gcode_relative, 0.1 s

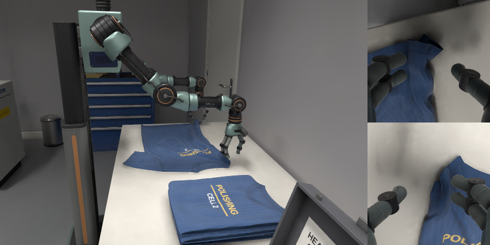R 601 -288 56, 0 0 -100, -95 -33 0, 54, tips 0 -36 146, 12 35 147, -12 35 147. L 597 286 56, 0 0 -100, 95 -32 0, 55, tips 0 37 145, 12 -35 146, -12 -35 146. Base. Camera 128 -1332 559, 21 93 -31, 98 -22 2

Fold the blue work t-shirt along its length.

T1 G91 G1 X-1.4 Y-0.5 Z9.6 A-0.2 B-0.2 C0.0 S54.5
T2 G91 G1 X-1.1 Y-0.4 Z9.6 A0.0 B-0.6 C0.0 S54.6
